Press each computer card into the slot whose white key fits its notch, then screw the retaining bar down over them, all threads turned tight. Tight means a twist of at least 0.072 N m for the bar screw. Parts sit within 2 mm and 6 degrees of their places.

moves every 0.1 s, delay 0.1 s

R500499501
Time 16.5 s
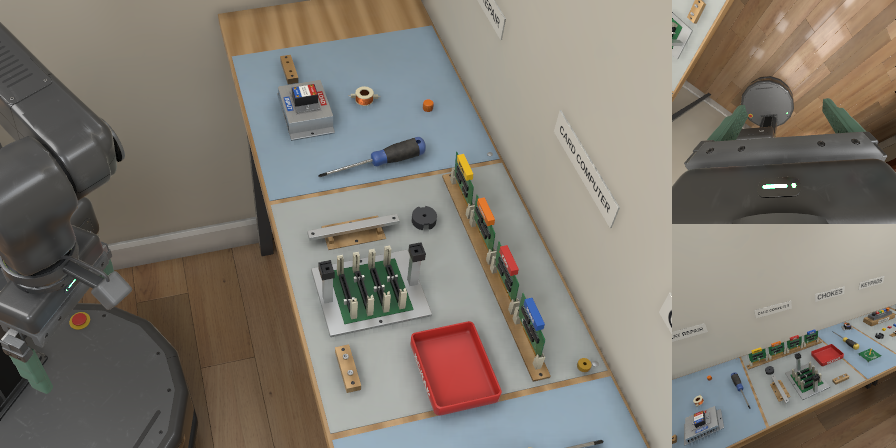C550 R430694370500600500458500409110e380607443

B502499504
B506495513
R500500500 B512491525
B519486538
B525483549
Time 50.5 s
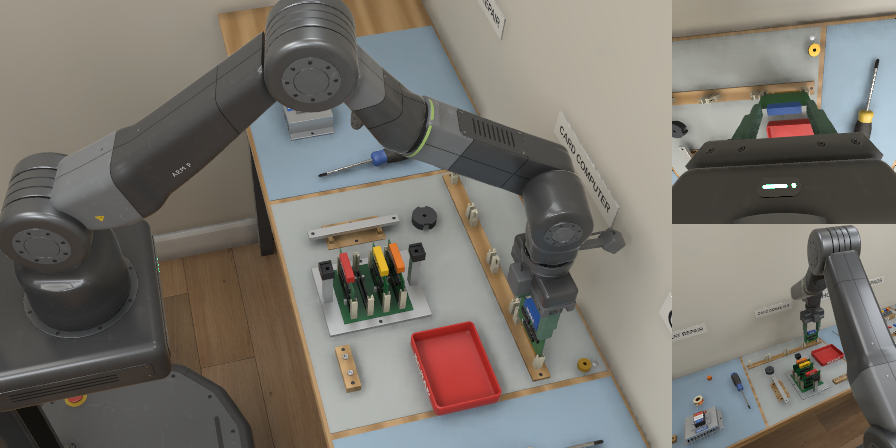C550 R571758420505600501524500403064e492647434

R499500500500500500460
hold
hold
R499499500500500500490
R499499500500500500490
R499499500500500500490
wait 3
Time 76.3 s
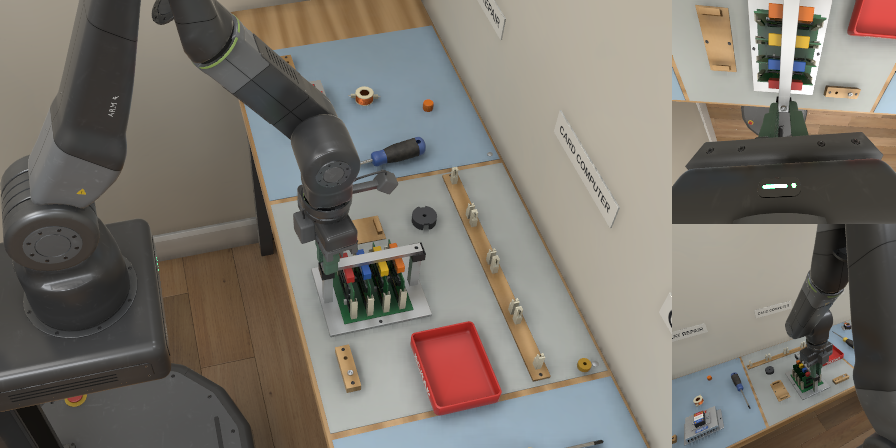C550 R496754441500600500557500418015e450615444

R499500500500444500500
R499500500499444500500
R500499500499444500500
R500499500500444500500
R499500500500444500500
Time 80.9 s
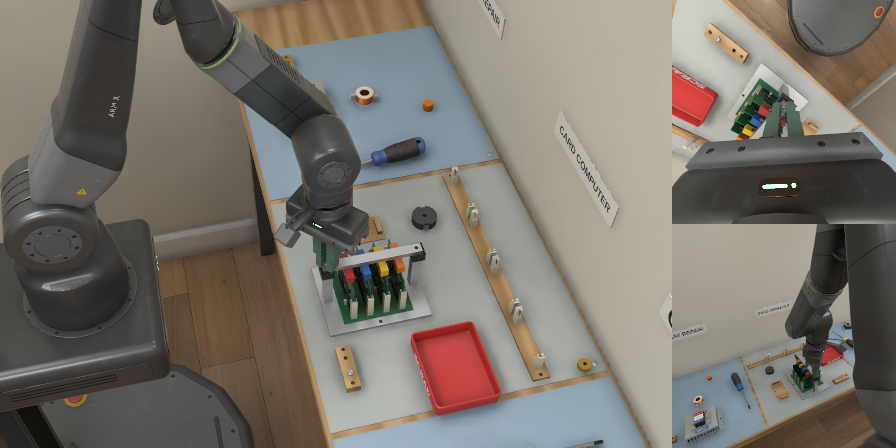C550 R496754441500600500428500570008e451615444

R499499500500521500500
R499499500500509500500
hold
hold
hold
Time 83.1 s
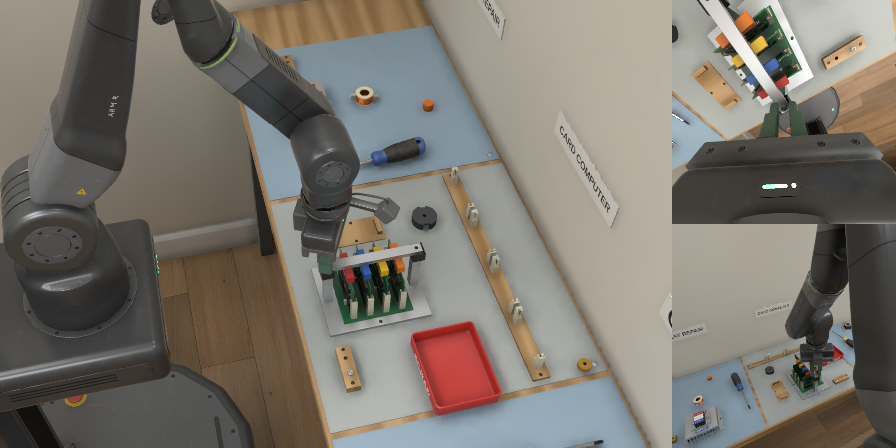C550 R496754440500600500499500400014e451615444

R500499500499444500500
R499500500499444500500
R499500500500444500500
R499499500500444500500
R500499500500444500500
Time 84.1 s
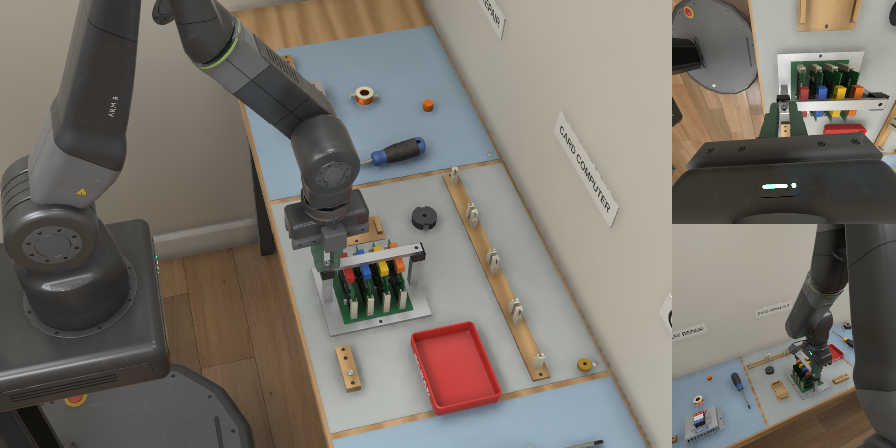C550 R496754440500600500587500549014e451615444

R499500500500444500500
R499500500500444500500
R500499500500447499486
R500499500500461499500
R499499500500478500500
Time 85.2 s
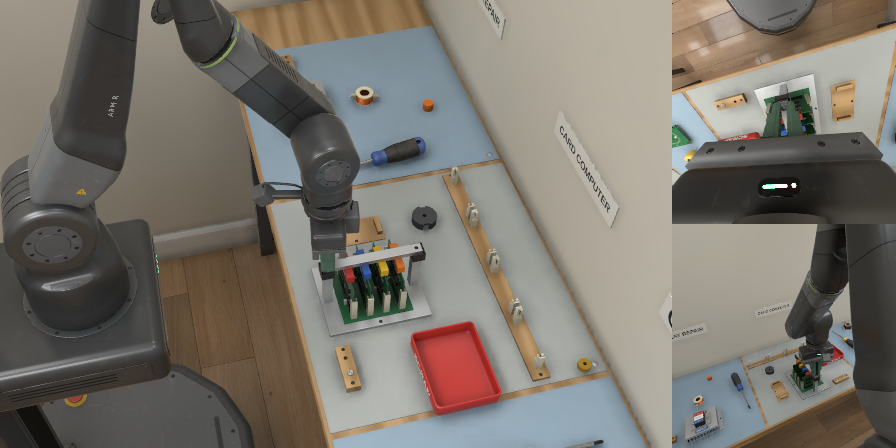C550 R496754441500600500494500600007e450615444

R499500500500535500500
R499500500500547500500
R499500500500553500500
R499500500500555500500
R499500500500555500500
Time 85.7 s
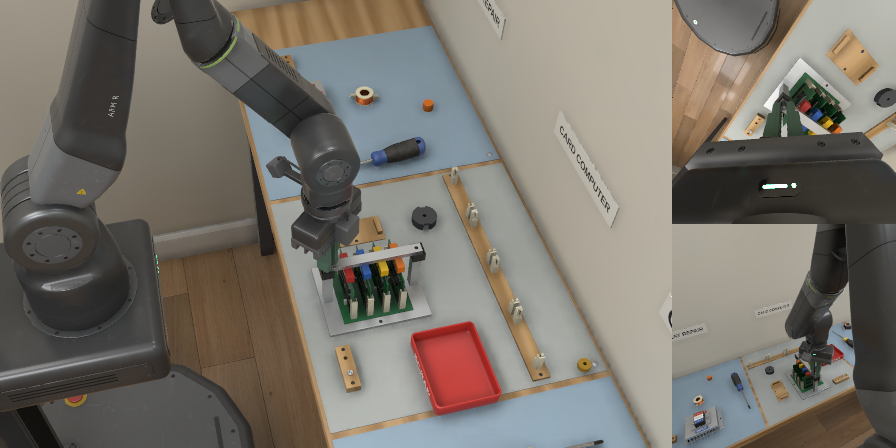C550 R496754441500600500571500570007e450615444

R499500500500556500500
R499500500501556500500
R499500500501556500500
R499500500500556500500
R499500500500556500500
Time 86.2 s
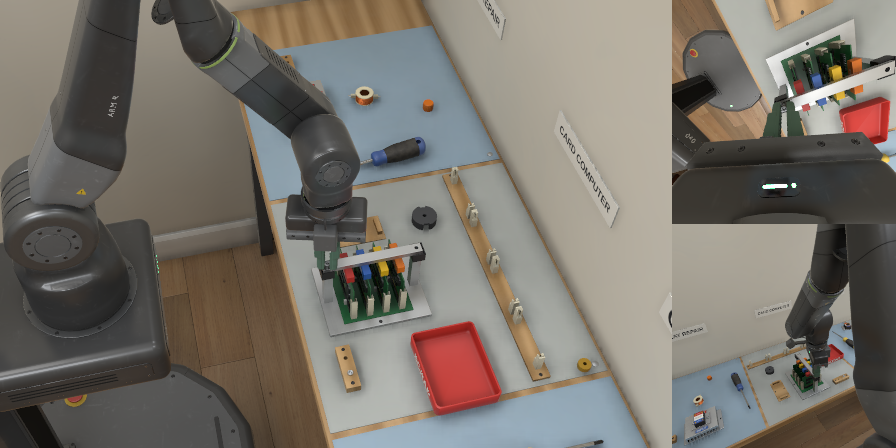C550 R496754440500600500597500474007e450615444

R499500500500556500500
R499500500500556500500
R499500500500556500500
R499500500500556500500
R499500500500556500500
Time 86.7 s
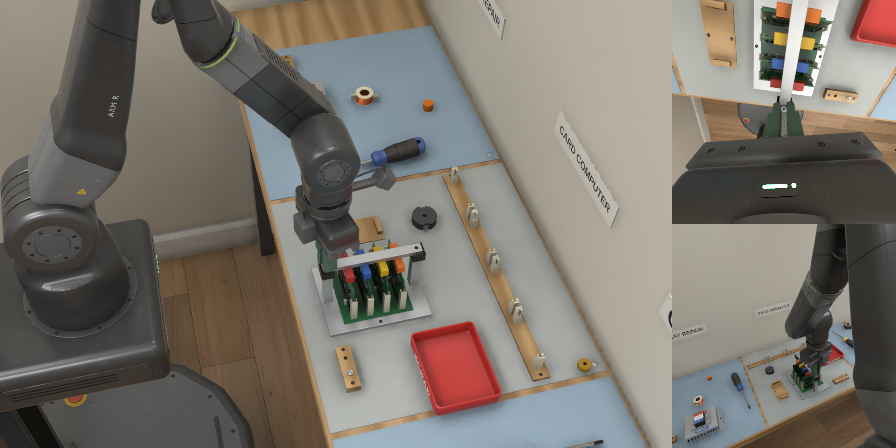C550 R496754441500600500526500403007e450615444

R499500500500556500500
R499500500500556500500
R499500500500556500500
R499500500500556499500
R499500499500556499500
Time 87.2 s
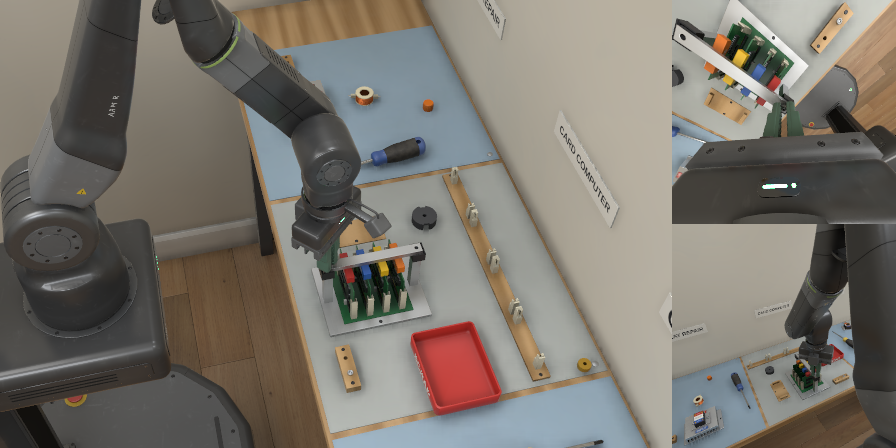C550 R496754441500600500429500429007e450615444

R499500499500556500500
R499500499501556500500
R499500499500556500500
R499500499500556500500
R499500499500556500500
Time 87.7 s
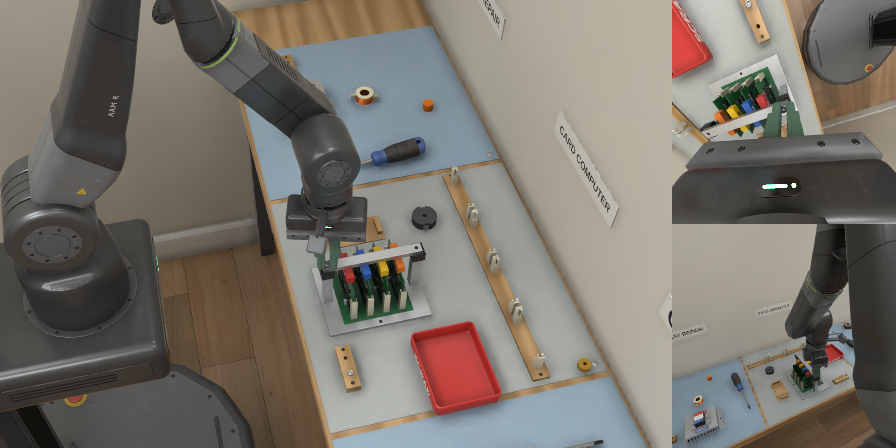C550 R496754441500600500403500526007e451615444

R499500499500556500500
R499500499500553500510
R499500499500538500507
R499500499500521500500
R499500499500509500500
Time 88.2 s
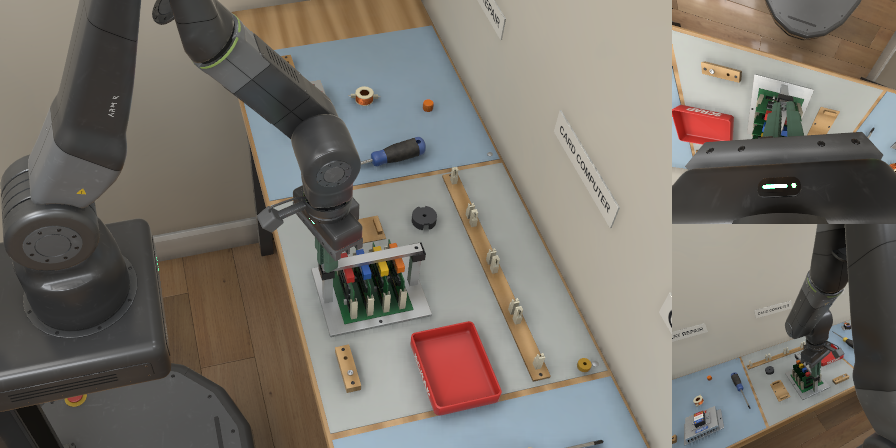C550 R496754441500600500450500586007e451615444

hold
hold
hold
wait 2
R499500500500483500500
R499500500500466500500
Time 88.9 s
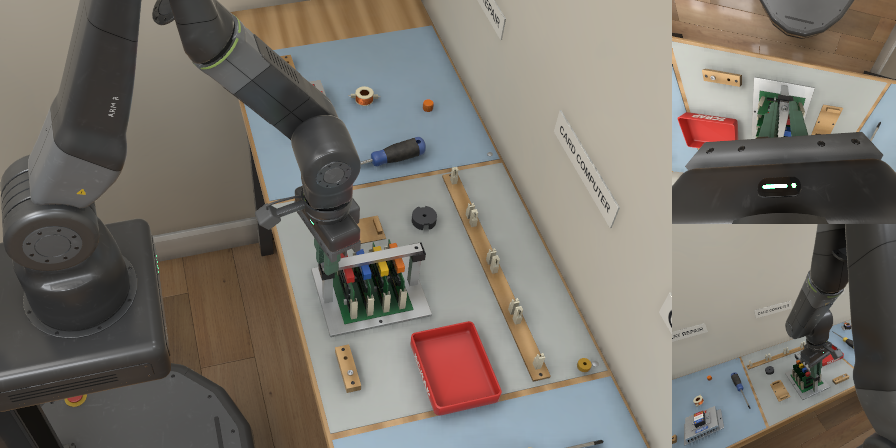C550 R496754440500600500449500586014e451615444

R499499500500454500500
R499499500500447500500
R500500500500444500500
R500500500500444500500
R499499500500444500500
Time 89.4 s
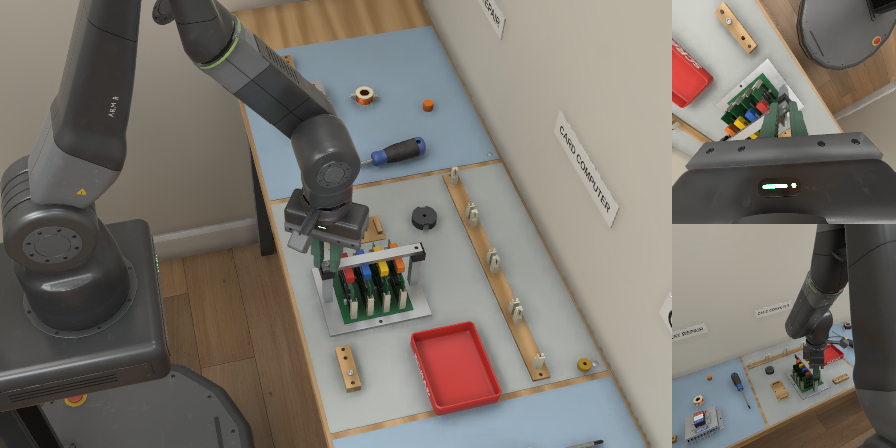C550 R496754440500600500401500511014e451615444

R499499500500444500500
R499500500500444500500
R499500500500445500500
R499499500500445500500
R499499500500444500500
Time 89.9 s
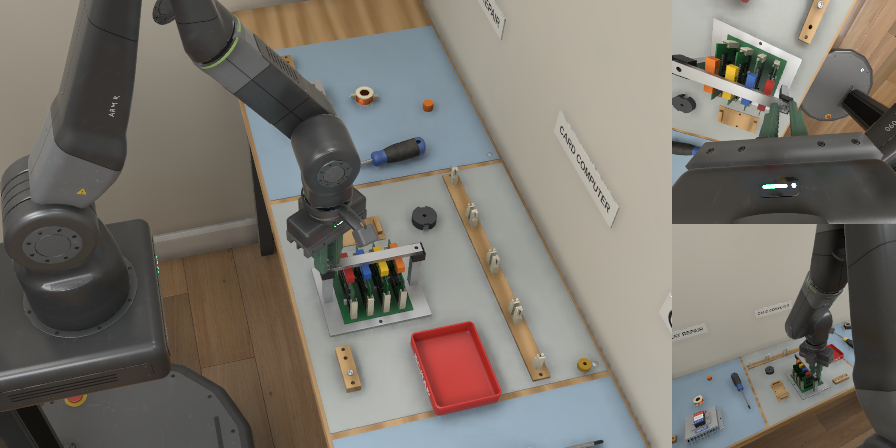C550 R496754441500600500440500420014e451615444

R499500500500444500500
R500500500500444500500
R500499499500444500500
R499499499500444500500
R499499500500444500500
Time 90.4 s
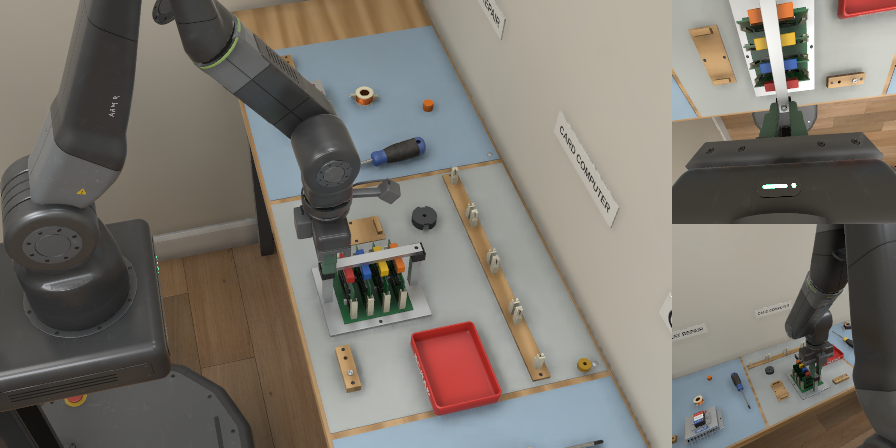C550 R496754440500600500539500408014e451615444

R499500500500444500500
R499500500500444500500
R499500500500444500500
R499499500500444500500
R500499500500444500500
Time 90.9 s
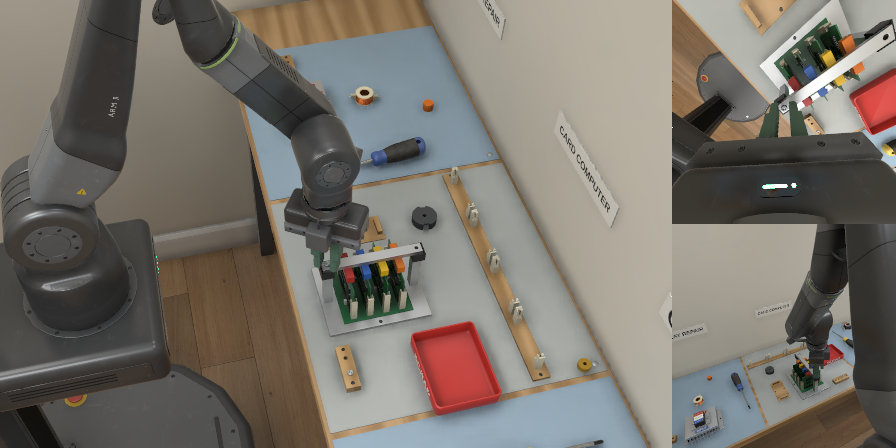C550 R496754441500600500599500488014e451615444

R500499500500444500500
R499500500500444500500
R499500500500444499500
R499499499500444499500
R499499499500444500500
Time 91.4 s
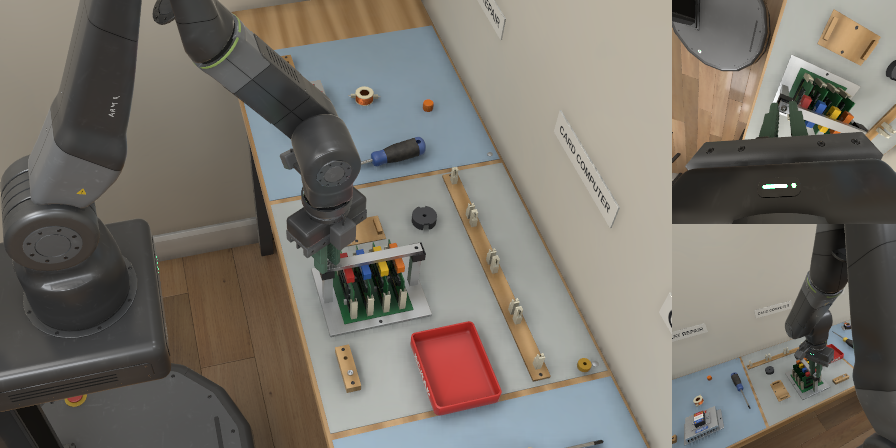C550 R496754441500600500560500580014e450615444

R499500500500447500486
R500500500500462500500
R499499500500479500500
R499499500500491500500
hold
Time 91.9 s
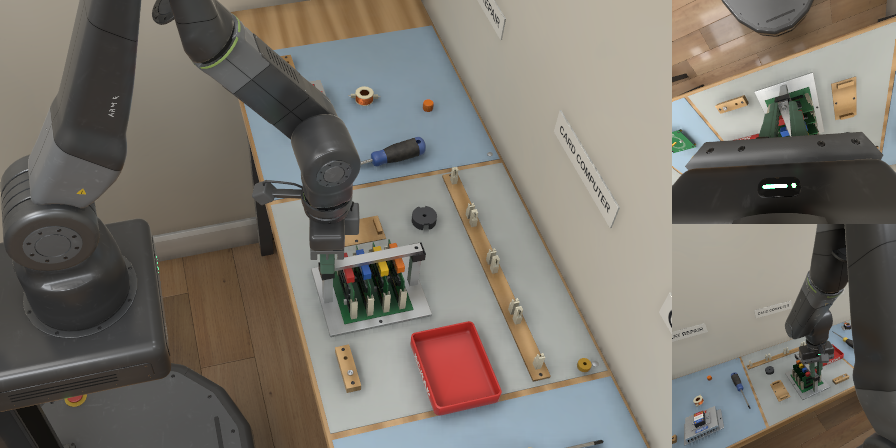C550 R496754441500600500495500600008e450615444

hold
hold
hold
R499500500500517500500
R499500500500535500500
R499500500500547500500
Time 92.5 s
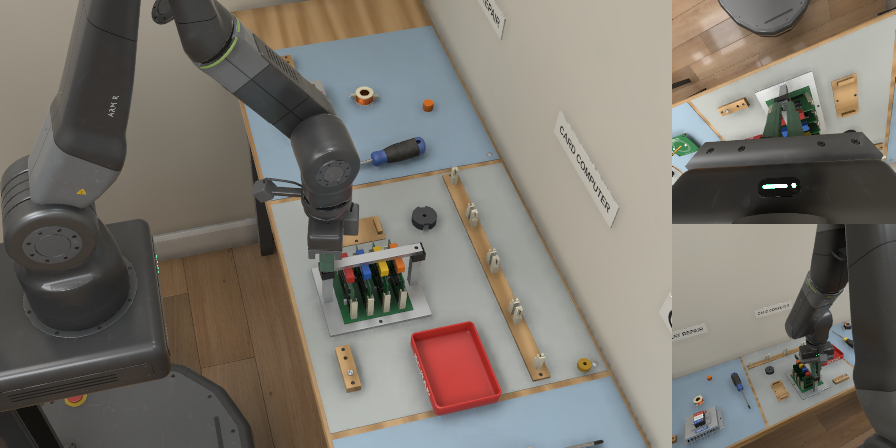C550 R496754441500600500519500598007e450615444

R499500500500553500500
R499500499500555500500
R499500499500555500500
R499500499500556500500
R499500499500556500500
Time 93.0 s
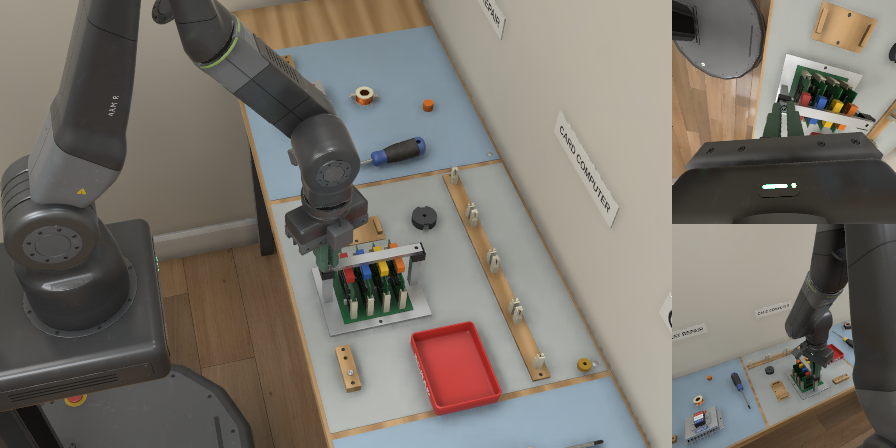C550 R496754441500600500593500535007e451615444

R499500499500556500500
R499500499500556500500
R499500499500556500500
R499500499500556500500
R499500499500556500500
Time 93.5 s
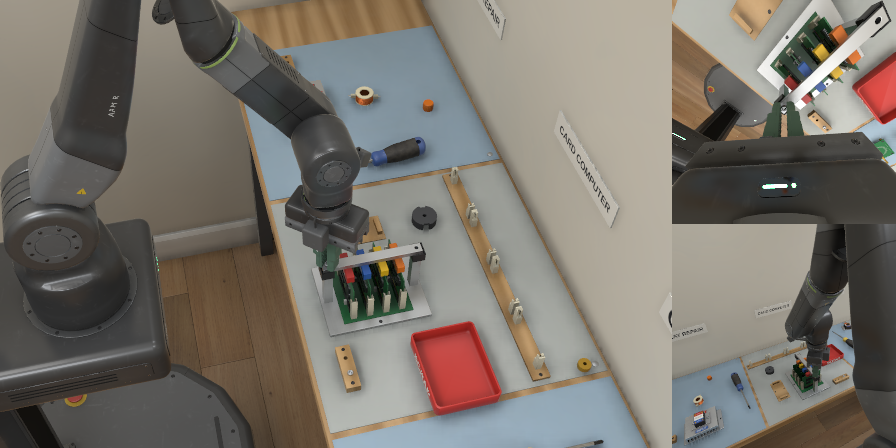C550 R496754441500600500578500437007e451615444

R499500499500556500500
R499500499500556500500
R499500499500556500500
R499500500500556500500
R499500500500556500500
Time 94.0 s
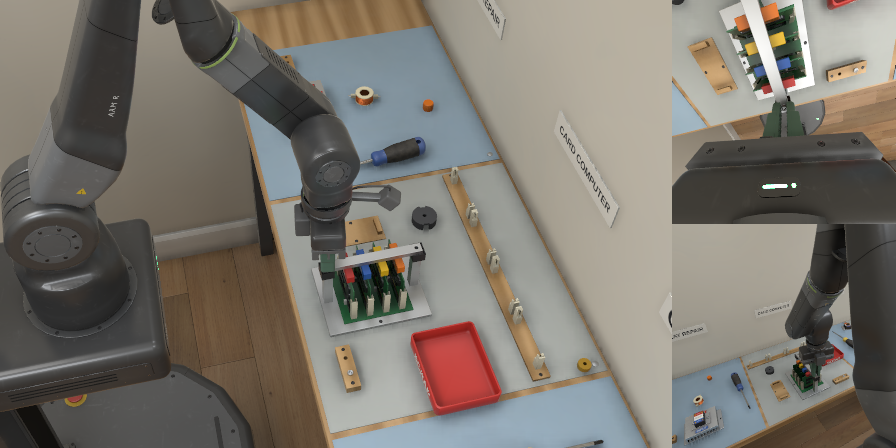C550 R496754441500600500484500401007e451615444

R499500500500556500500
R499500500500556500500
R499500500500556500500
R499500500500556500500
R499500500501556500500
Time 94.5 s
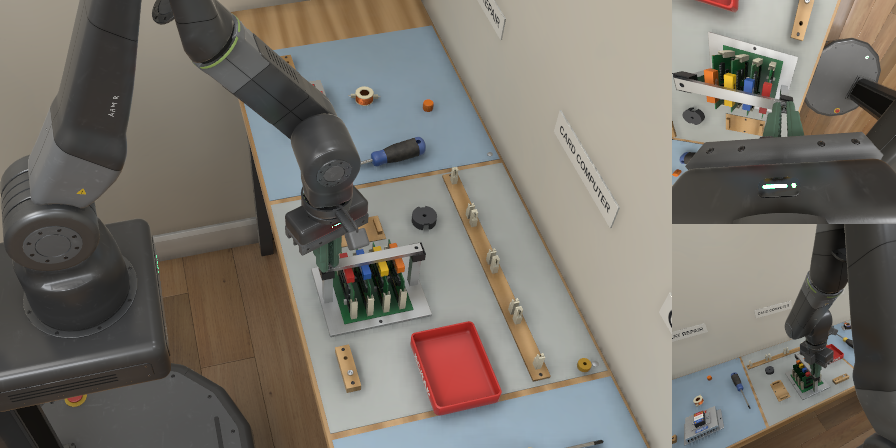C550 R496754441500600499407500464007e451615444

R499500500501556500500
R499500500500556500500
R499500500500556500500
R499500500500556500500
R499500500500553500510
